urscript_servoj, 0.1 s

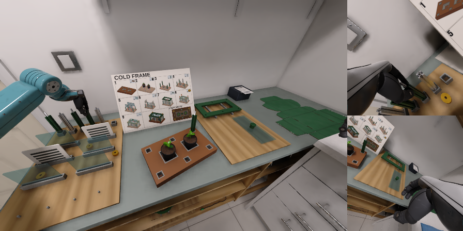R joints 130 95 -84 121 91 -85 23, 425 -427 1051, 0 0 -100, 100 6 0, 46, tips 15 16 124, 24 77 125, 6 77 125. L joints 73 62 -40 86 50 -80 36, 618 484 943, 3 1 -100, -92 -39 -3, 6, tips 16 -31 124, 16 -61 126, 7 -43 74. Torso joints 204. Base. Head 6 37. Camera 199 9 1271, 79 8 -61, 10 -99 0
servoj([2.2620, 1.6614, -1.4674, 2.1076, 1.5806, -1.4810, 0.3932]) # right
rq_move(133) # right
set_thumb([0.015, 0.016, 0.124]) # right
set_index([0.024, 0.077, 0.125]) # right
set_middle([0.006, 0.077, 0.125]) # right
servoj([1.2776, 1.0739, -0.7063, 1.4964, 0.8801, -1.3906, 0.6258]) # left
rq_move(239) # left
set_thumb([0.016, -0.031, 0.124]) # left
set_index([0.016, -0.061, 0.126]) # left
set_middle([0.007, -0.043, 0.074]) # left
set_torso([0.204])
set_base([0.000, 0.000, 0.0000])
set_head([0.1006, 0.6502])

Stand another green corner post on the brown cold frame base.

set_middle([0.006, 0.078, 0.125]) # right
servoj([1.2707, 1.0749, -0.7064, 1.4974, 0.8793, -1.3839, 0.6287]) # left
rq_move(255) # left
set_thumb([0.015, -0.035, 0.124]) # left
set_index([0.016, -0.055, 0.126]) # left
set_head([0.1028, 0.6504])
